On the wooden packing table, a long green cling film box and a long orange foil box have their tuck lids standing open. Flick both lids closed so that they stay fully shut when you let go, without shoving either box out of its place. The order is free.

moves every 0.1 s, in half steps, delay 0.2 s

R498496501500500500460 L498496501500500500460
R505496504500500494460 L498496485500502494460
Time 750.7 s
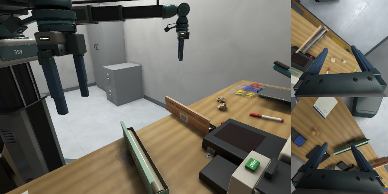C523 R458535330500600501511499599080e438472345 L549535473500600500512500599080e523472477

R519496507498498485460 L501496461498504485460
R532492513497498474500 L500492435499508475500
R541488516495498467500 L498488418497510468460
R543482516494500463460 L495482409495512465460
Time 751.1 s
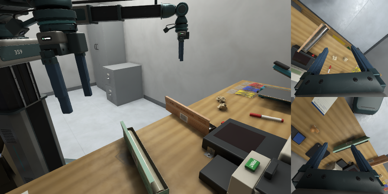C523 R461535330506600500510499599072e437472345 L549535468507600499514500599071e521472474

R543476516494502461460 L491478406494512463460
R541472516494502461464 L487472405492512462460
R539466515494502463500 L484468404489514464500
R537462515496504463500 L481462407489514466500
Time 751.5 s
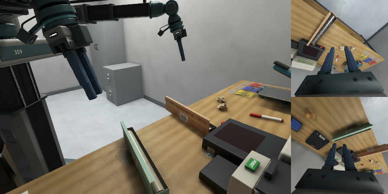C523 R470531334532595496511500599014e431472351 L548532448532595495522498598026e506472461

R534458514496506463500 L476458408489514466500
R530452511494506463500 L468454406487514465500
R524448509494508463500 L464448409487514465500
R519450507495508467500 L461450418486512469500
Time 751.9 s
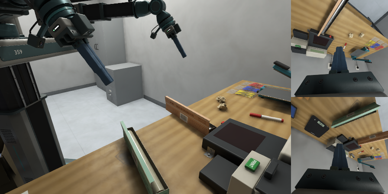C523 R478524336555583491514501599000e425472356 L544524428553583484531499595000e489472450

R513456506496508472500 L463454431487512473500
R507468504497504481500 L475468456490508483500
R503482503 L488484482
hold
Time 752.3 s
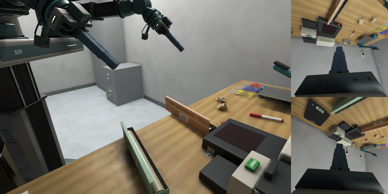C523 R482515337571569485520500598000e418472361 L537515412567569472539500592000e474472442

hold
L497496503
hold
R498498501
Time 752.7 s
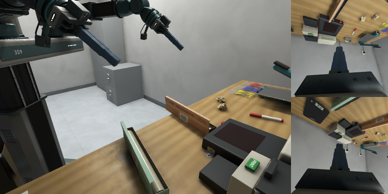C523 R483514337572567485520500598000e417472362 L536514411568568471540500592000e471472441

R498502501 L499502502
R498510501e500512500 L499510502e502512501
R498520501e499524502 L498520501e500524500
R498530501e499532502 L498530501e500532500
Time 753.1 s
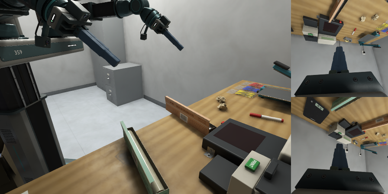C523 R483515337572567485520500598000e417472362 L536515411568568471540500592000e471472441

R498538501e499540502 L498538501e500540500
R498546501e502544501 L498544501e502544501
R498552501e504546499 L498552501e504546499
R498556501e506546500 L498556501e507546498
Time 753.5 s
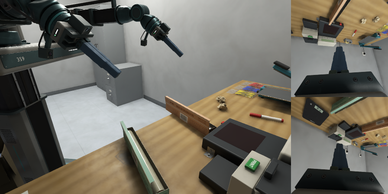C523 R483522337572567485520500598000e417478362 L536522411568568471540500592000e471478441

R499554502e504546499 L499554502e504546499
R499552504e504546501 L498552501e502546499
R497550503e501546502 L497548503e500546500
R498548501e499546502 L498548501e500546500
